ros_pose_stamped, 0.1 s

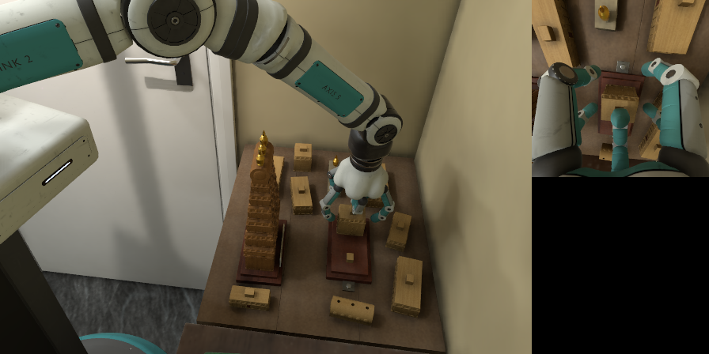R 519 504 63, -5 8 -100, 86 -50 -8, 67, tips 0 -57 146, 58 -19 148, 28 38 146, 12 -17 93, -45 -15 147. Base. Camera 623 -163 753, -31 67 -67, 91 42 0
pose: {position: {x: 0.5191, y: 0.5035, z: 0.0630}, orientation: {x: -0.867, y: -0.496, z: 0.004, w: 0.047}}
gripper: {position: 0.0673}
thumb: {thumb_x: 0.0000, thumb_y: -0.0570, thumb_z: 0.1464}
index: {index_x: 0.0579, index_y: -0.0188, index_z: 0.1480}
middle: {middle_x: 0.0279, middle_y: 0.0381, middle_z: 0.1464}
ring: {ring_x: 0.0121, ring_y: -0.0169, ring_z: 0.0928}
little: {little_x: -0.0450, little_y: -0.0147, little_z: 0.1469}
base: {forward: 0.0000, left: 0.0000, turn_left: 0.000}

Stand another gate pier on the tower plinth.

pose: {position: {x: 0.5184, y: 0.5042, z: 0.0815}, orientation: {x: -0.873, y: -0.484, z: -0.001, w: 0.059}}
thumb: {thumb_x: 0.0000, thumb_y: -0.0577, thumb_z: 0.1470}
index: {index_x: 0.0551, index_y: -0.0175, index_z: 0.1464}
middle: {middle_x: 0.0283, middle_y: 0.0385, middle_z: 0.1466}
ring: {ring_x: 0.0121, ring_y: -0.0168, ring_z: 0.0928}
little: {little_x: -0.0451, little_y: -0.0147, little_z: 0.1467}
base: {forward: 0.0000, left: -0.0001, turn_left: 0.000}
